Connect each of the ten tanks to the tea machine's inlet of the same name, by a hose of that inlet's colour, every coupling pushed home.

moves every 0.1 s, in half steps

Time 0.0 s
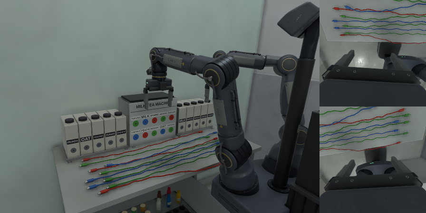C516 R577569524500600500589500545110e652518502 L500568479500600500589500545110e551519421

R503498499 L503498499
B501504501
B505514503
B509528507
B513541510
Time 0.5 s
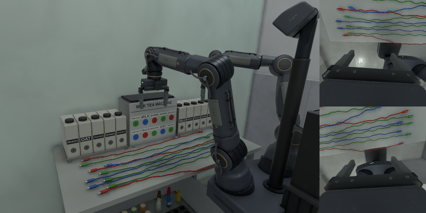C516 R569569522500600500588500547110e645518501 L491567476500600500589500547110e545519419

B516549511
B518555513
B519557514
B518554513
B515547511
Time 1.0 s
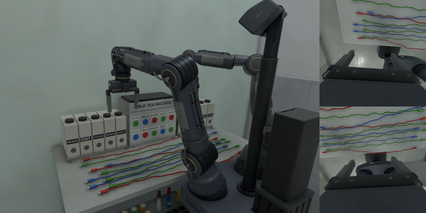C516 R534569514501600500586500551110e613518497 L459568464501600500586500551110e516519410

B512538509
B508526506
B504512503
hold
hold
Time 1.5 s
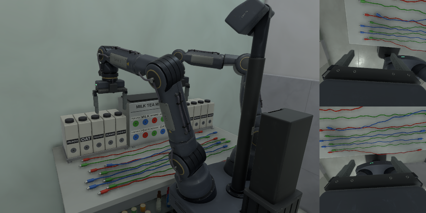C516 R524569511500600500585500552110e600518495 L450568460500600500585500552110e505519406

hold
hold
R499500497
hold
hold
R503502499 L503500499
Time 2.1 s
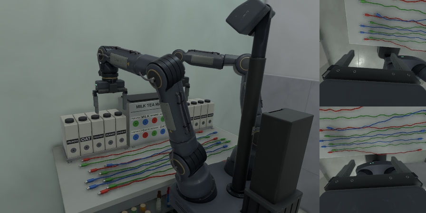C516 R524569511500600500585500552110e600518495 L449568460500600500585500552110e505519406

R503514499e500514500 L503512499e500514500
R503530499e500532500 L503530499e500532500
R503542499e500544500 L503544499e500544500
R503548499e500544500 L503548499e500544500
R504548498e502542501 L504546498e501542498
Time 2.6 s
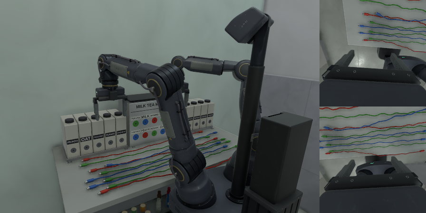C516 R523578511500600500585500552110e600526495 L449577460500600500585500552110e505527406

R504542498e500542500 L504542498e500542500
R503530499e498542499 L503530499e499542502
R503516499e498530499 L503514499e499528502
hold
R503498499
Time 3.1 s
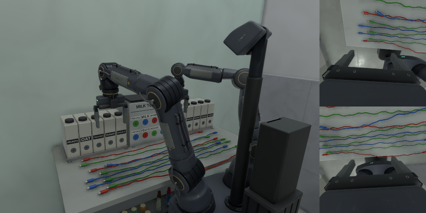C516 R524585511500600500585500552110e600534495 L449584460500600500585500552110e505535406

hold
hold
R512506512500500500460 L498506508500500500460
R521514527500502500460 L490516517500498500460
R535524551502510501460 L481526528501492503460
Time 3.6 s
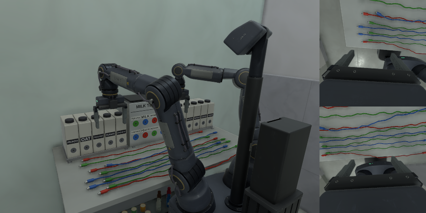C516 R525587514500600500586500552110e601534495 L448585462501600500585500552110e503535407

R544532566505518503500 L473534537504484505500
R547532566509524505460 L474536540509476505460
R543528561511532504460 L474534536509470508460
R539528559511536504460 L476530532509468508460
R538526558510534503461 L476528532509468508471
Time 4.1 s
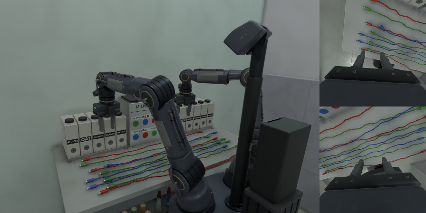C516 R536595531498600508596500529048e610533497 L440595472495600505571500570038e499536413

R538526558511534502500 L476528532508468510500
R539526556511536502500 L476528532508468510500
R537526555512536503500 L474528531505468510500
R539524556512534500500 L475528529505468510500
R539524556513534498500 L477528530505470510500
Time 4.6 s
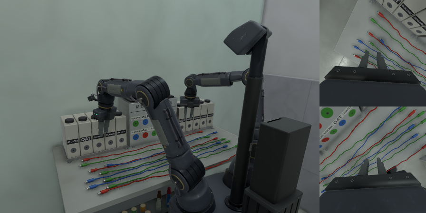C516 R546603547501598518600500496024e613533497 L433603481484598508546500589024e495537418

R540526554513534498500 L475528529505470510500
R538526553511534497500 L474526528504468512500
R540526554511536497500 L475528529504468512500
R540524554511536497500 L475528529504468512500
R540526554511534497500 L475528529503468511500
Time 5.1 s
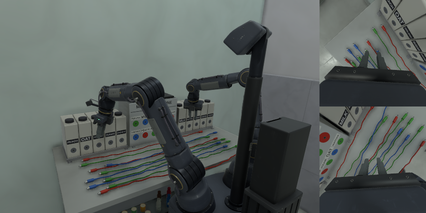C516 R556610562511596526593500463024e610534500 L425611489472596505518500598024e490539426

R541524555510534495500 L476526528501468510500
R541524553510534495500 L476526528500468512500
R541524553510534495500 L474530524500468512500
R542526554509536493500 L477532523500468512500
R541526553509536493500 L477532519499468513500
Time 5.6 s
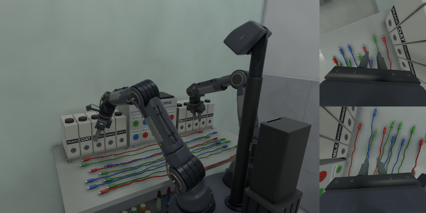C516 R567617577525592529576500435024e601537505 L418620497462593495487500599024e486544440

R540526550510534492500 L478534517499468513500
R539530547508534491500 L477536514498468511500
R540536545507534492500 L478538513497470510500
R544550547507532492500 L477550507497470510500
R547562547505528491500 L476558504497474510500
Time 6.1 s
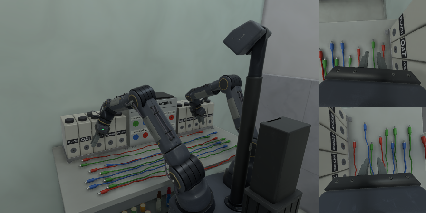C516 R578627591541588524552500414024e590544514 L412631501457588480459500591024e483551455

R543576537503518495500 L478562498499484506500
R534578525501508498500 L483560494499492502500
R525562513 L488546493
R515542507 L493530496
R508522502 L498514496
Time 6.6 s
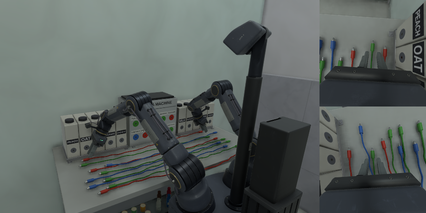C516 R586645598545587521544499410024e585553523 L407645500457587475451500587024e479559462

hold
hold
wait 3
R502496497 L501496498
hold
L502496497
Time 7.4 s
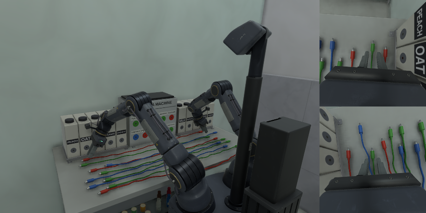C516 R586646598545587522544500410024e585553523 L407646500457587476452500587024e479559462

hold
L503498499
R503500499 L501500498
R510510503 L494512494
R517522506 L487526490
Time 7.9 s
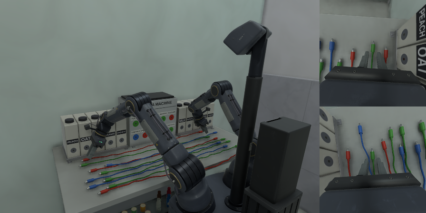C516 R587647598545587521544500410024e585553524 L406648499457587476451500587024e479559462

R523532509 L481540489501500503500
R526538511 L479548488
R523532509 L482540487
R514520504 L489526491
R510508495 L496512495
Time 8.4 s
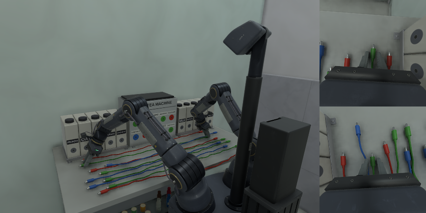C516 R592655601545587521544499410024e585557528 L401658497456586476451500587024e475565464

R508504491
R506500490
R504500489
R501508491
R497514493
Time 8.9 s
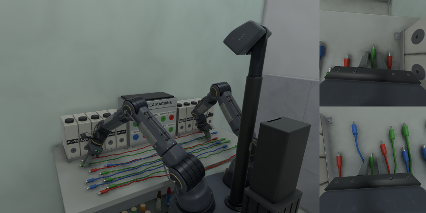C516 R593657598545587522544500410024e585556527 L401658496456586476452500587024e475565464

R496512495
R499504497
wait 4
R503500499
hold
hold
R503500499500500500476 L500498500500500500476
hold
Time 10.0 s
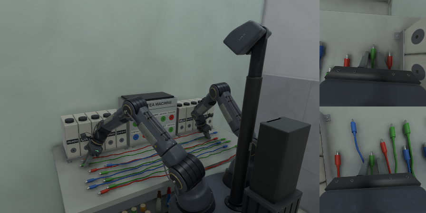C516 R592658598545587522544500410024e584557527 L401658497456586476452500587024e475565464

hold
hold
hold
hold
R501498498 L505490499
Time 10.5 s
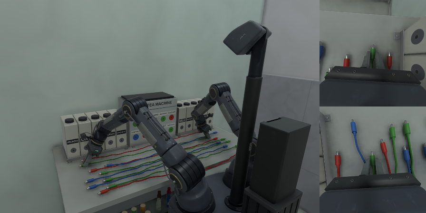C516 R593658598545587522544500410014e584557527 L401658497456586476452500587014e475565464

R501492498 L512474500
R500484500 L520450502
R497476501 L528424503
R496470500502496501500 L538408507500502500500
R496466500502494501500 L546402509500504500500
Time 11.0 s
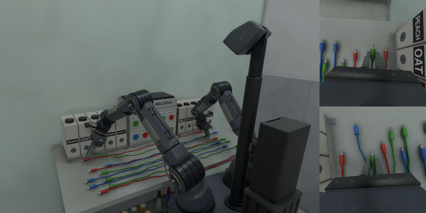C516 R592652598544587523545500411014e585554526 L408640498455586476453499588014e480556460

R496464500500486500500 L558410516498512499500
R496468502500476500500 L568428527498522499500
R495470504500468500500 L576448536500530500500
R493472503500464500500 L576472541500532500500
R493472503500462500500 L575490543500534500500
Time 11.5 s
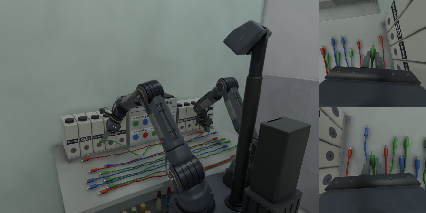C516 R590644599537587533567500426014e591548521 L426626507451586487475500597014e491545452

R493472503500462500500 L576498544501534498500
R495472501500462500500 L578500545501534498500
R495474501500464500500 L578502545500534500500
R495474501500464500500 L576500544500534500500
R493474500500464500500 L576500544501534498500
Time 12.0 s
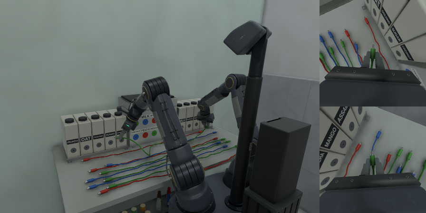C516 R588637600524587544589500453014e601542516 L447626520450586504507500600014e497541450

R491474499500464500500 L577502542501534498500e507496500
R489472498500462500500 L579502543500536500500e508498502
R488472497500462500500 L578502545500536500500e510498506
R490474497500462500500 L576502544500534500500e510500511
R487476494499462502500 L577502542500534500500
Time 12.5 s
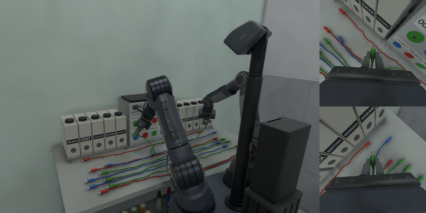C516 R585631600507587550599500487014e612539512 L468627532454586520539500592014e500540450

R486478492499464502500 L579500543500534500500
R481482489500464500500 L579500543501534498500
R479488485500462500500 L579502543501534498500
R478496482500462500500 L579502543500536500500
R479506485500462500500 L577500542500534500500
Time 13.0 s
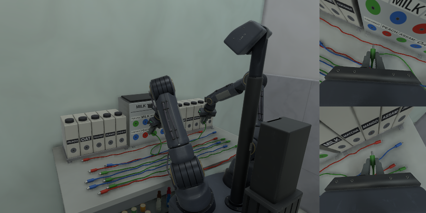C516 R580628597489587549597500522014e621538510 L490628544462587533567501574014e503541455

R477514488500462500500 L579500543501534498500
R478518494500462500500 L583502545501534498500
R479522499500466500500 L589502546500532500500
R482524503500474500500 L597500549500526500500
R484524507500482500500 L598502550500516500500
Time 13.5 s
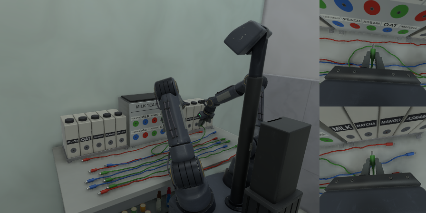C516 R574634597475587543587500550014e624541514 L514628557473587542585500553014e508544463

R485524510 L596502551
R486526512 L595508555
R487524513 L586518559e548542564
R489522514502500501500 L561536562
R490522513 L522556560
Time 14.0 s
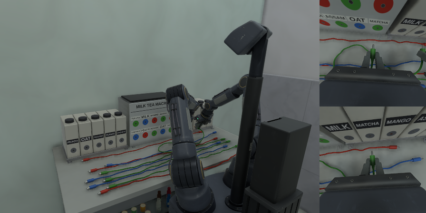C516 R571641601474587543586500552014e621544521 L535635574474587542585501552014e521553480

R491518511 L498560550503502499500
R493512508 L487544534
R496506502 L487526518
hold
hold
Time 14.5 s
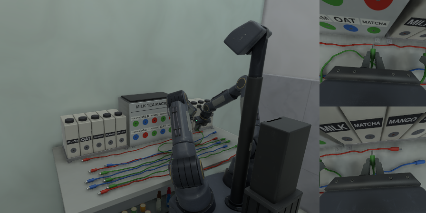C516 R570644603474586543586500552014e619546524 L533644581474587543586500552014e522562488

L499498497
hold
hold
hold
R498496496 L498498496
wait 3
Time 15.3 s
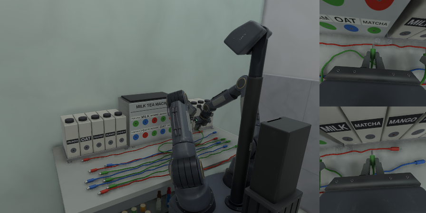C516 R569644602474587543586500552014e619546524 L533644580474587543586500552014e522562488

R489498510 L490498508
R479498523 L482498522
R474500531 L476500532
R475498534 L475500534502500501500
R480498530 L481498528
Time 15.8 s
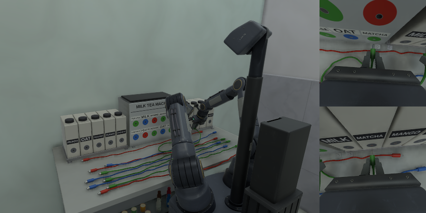C516 R565644609474587543586500552014e615550528 L528644587474586543586500552014e521566491

R484496523 L485496521
R488496516 L488498516
R488498516 L488498516
R485498521503500502500 L483498520503500502500
R482498526505500503500 L481498528
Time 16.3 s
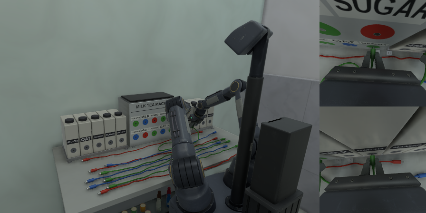C516 R562644614474587542586500552014e613553532 L526644591474587543586500552014e521571494

R479496532507500504500 L478496533507500504500
R476496537 L475496538510500503500
R478494533509500505500 L478494533
R480494530 L479494532
R486494520507500504500 L486494520508500502500
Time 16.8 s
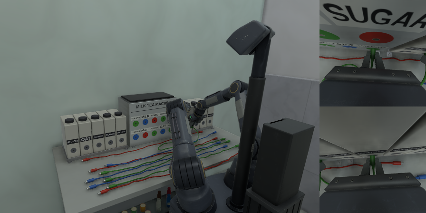C516 R561644615474587542586500552014e612555533 L525644593473587542586501552014e522574496

R493496508505500503500 L492496509506500501500
R497498501503500502500 L497496501
R500498496502500501500 L499498495504500500500
R499498495 L499498495
hold
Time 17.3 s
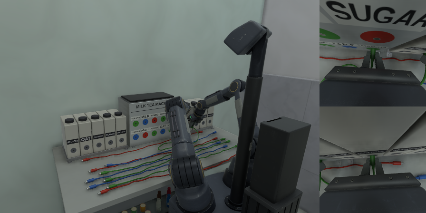C516 R561644615474587542586500552014e612553532 L525644593474586543586500552014e521571494

hold
R498498496500500500510 L498498496500500500510
hold
hold
hold
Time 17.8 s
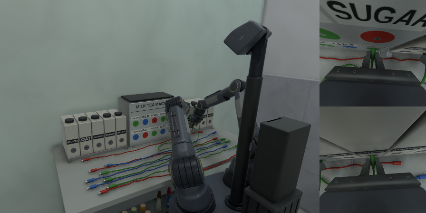C516 R561644614474587543586500551024e612553532 L525644592474586543586500552019e521571494

hold
R501498498
R502494497 L503490495
R503488495 L507476488
R504478489 L509454477
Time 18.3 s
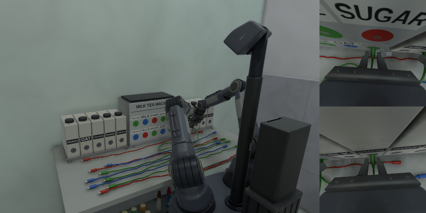C516 R562643614474587543586500551024e613552531 L526642591474586543586500552024e521569493

R507468485 L508432463e489456468
R509460482 L495426446e477444453
R511458481 L472436430500498500500e466436440
R518458483500508500500 L449460422500492500500e461442437
R524460487500520500500 L432480419500482500500
